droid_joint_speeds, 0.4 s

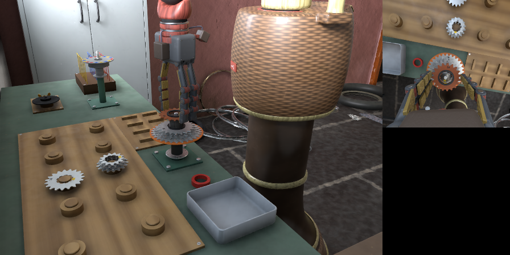R joints -39 27 39 88 0 25 10, 452 343 132, 0 0 -100, 49 -87 0, 79. Torso joints 393. Camera 554 1089 421, -17 -90 -41, -98 18 0

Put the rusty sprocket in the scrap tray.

[-0.01, -0.07, -0.03, 0.04, -0.01, 0.06, 0.01, 0.49, 0.000]
